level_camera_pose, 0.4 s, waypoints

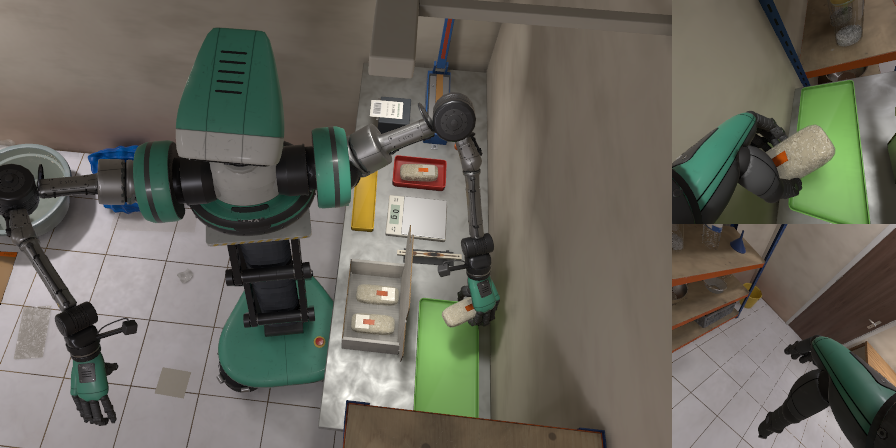R -505 1321 303, 0 100 0, 10 0 -99, 96, tips 15 -12 123, 21 106 124, 4 106 125, -13 107 122, -28 104 102. L 348 1478 555, -13 99 4, -42 -9 90, 50, tips 15 -11 124, 21 -77 125, 4 -77 125, -13 -76 121, -28 -90 109. Base. Camera 1687, 0 87 49, 100 0 0
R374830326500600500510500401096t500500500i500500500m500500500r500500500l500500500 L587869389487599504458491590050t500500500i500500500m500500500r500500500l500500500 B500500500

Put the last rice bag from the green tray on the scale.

L588879398488598516449480584036t501485499i500508499m500504499r500502500
